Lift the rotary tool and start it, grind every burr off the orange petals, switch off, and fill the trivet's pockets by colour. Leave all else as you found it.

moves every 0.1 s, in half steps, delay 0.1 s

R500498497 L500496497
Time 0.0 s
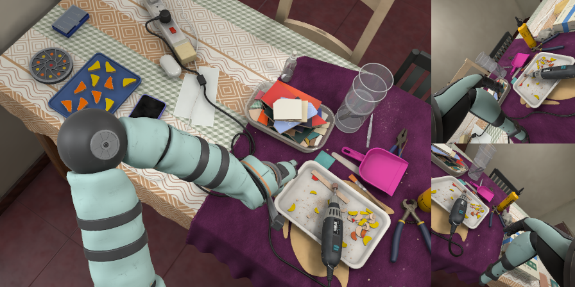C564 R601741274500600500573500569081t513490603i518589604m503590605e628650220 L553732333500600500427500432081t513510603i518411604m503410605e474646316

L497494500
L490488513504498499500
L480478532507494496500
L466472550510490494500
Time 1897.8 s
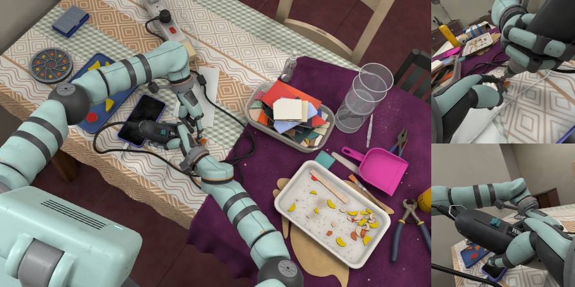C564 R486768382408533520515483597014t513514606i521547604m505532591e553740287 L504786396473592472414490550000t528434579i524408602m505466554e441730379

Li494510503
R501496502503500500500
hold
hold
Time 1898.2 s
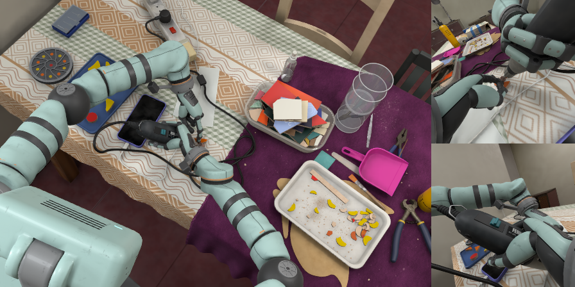C564 R486768382408533521516483597014t513514606i521547604m505532591e553740287 L504786396473592472414490550000t528434579i524408602m505466554e441730379

hold
hold
R498496501500500500500
hold
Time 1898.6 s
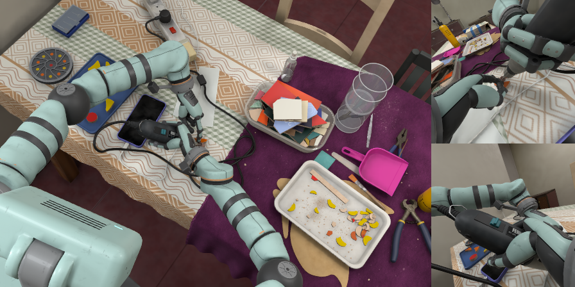C564 R486768382408533521516482597014t513514606i521547604m505532591e553741287 L504786396473592472414490550000t528434579i524408602m505466554e441730379

Li494510504
hold
hold
R501498502
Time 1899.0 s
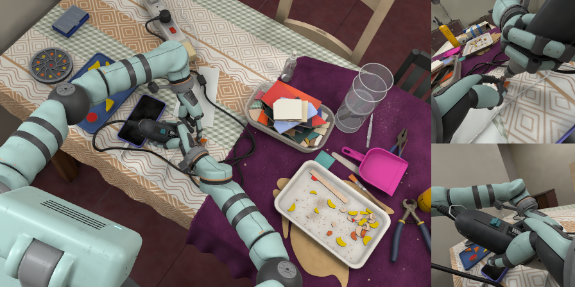C564 R486768382408533522517483597014t513514606i521547604m505532591e553741287 L504786396473592472414490550000t528434579i524408603m505466554e441730379

R501498502500500500500 Li494511503
hold
hold
R500496500
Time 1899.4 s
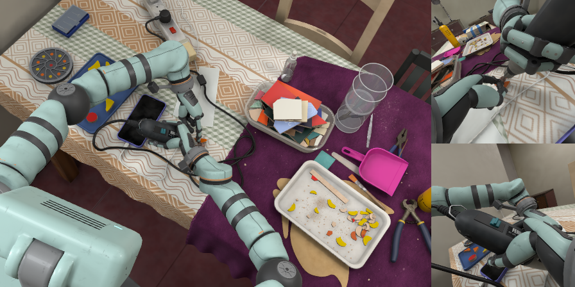C564 R486768383408533523518483597014t513514606i521547604m505532591e553741287 L504786396473592472414490550000t528434579i524408603m505466554e441730379

hold
hold
R500496500502500499500 Li495511502
hold
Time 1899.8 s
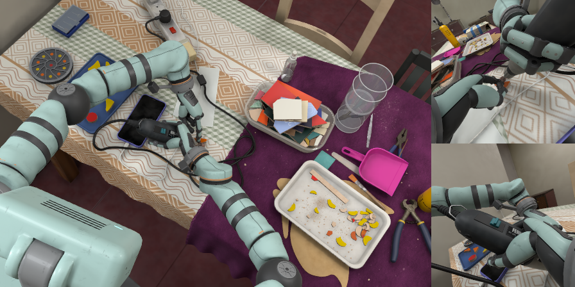C564 R486768383408533522518483597014t513514606i521547604m505532591e552741287 L504786396473592472414491550000t528434579i524408603m505466554e441730379

Li495509502
hold
R501496502
Li494508502
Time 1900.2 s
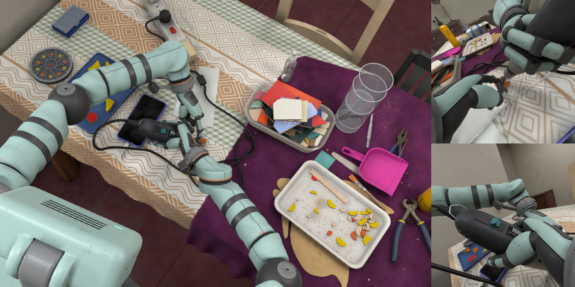C564 R486768383408533523518483597014t513514606i521547604m505532591e553741287 L504786396473592472414490550000t528434579i524408602m505466554e441730379

hold
hold
hold
R500496500500500500500 Li494509503
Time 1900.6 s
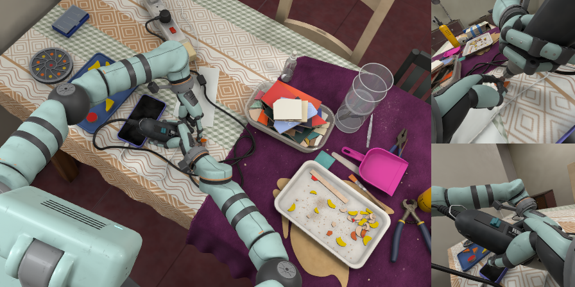C564 R486768383408533523518483597014t513514606i521547604m505532591e552741287 L504786396473592472414490550000t528434579i524408602m505466554e441730379

hold
hold
hold
R500498500
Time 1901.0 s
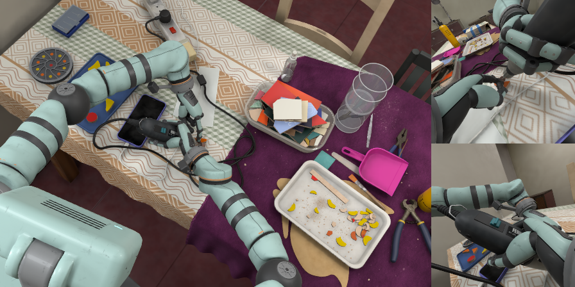C564 R486768383409533524519483597014t513514606i521547604m505532591e552741287 L503786396473592472414490550000t528434579i524408602m505466554e441730379

hold
R500496500
hold
R501496502
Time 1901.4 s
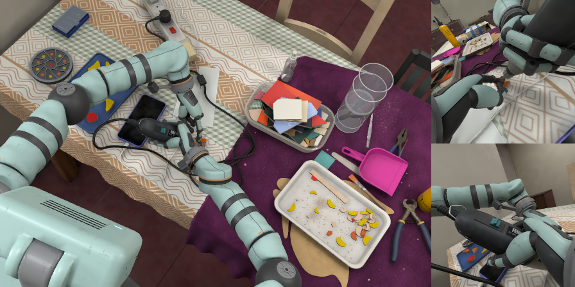C564 R486768383409533524519483597014t513514606i521547604m505532591e552741287 L503786396473592472414490550000t528434579i524408602m505466554e441730379

hold
R500496500502500499500
hold
hold
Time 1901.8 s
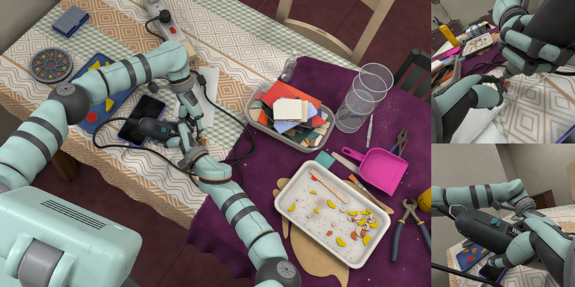C564 R486768384409533525520483596014t513514606i521547604m505532590e552741287 L503786396473592472414490550000t528434579i524408602m505466554e441730379

hold
R501496502
R501496502500500500500
hold
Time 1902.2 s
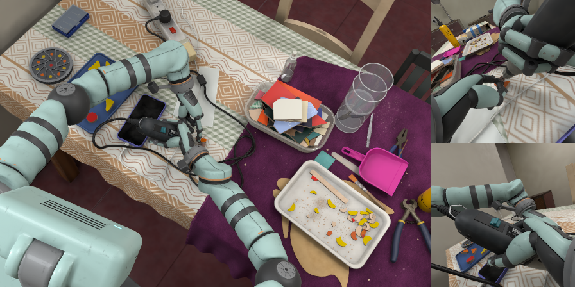C564 R486768384409533525520482596014t513514606i521547604m505532590e552741287 L503786396473592472414490550000t528434579i524408602m505466554e441730379

R500498500
hold
hold
R500496500
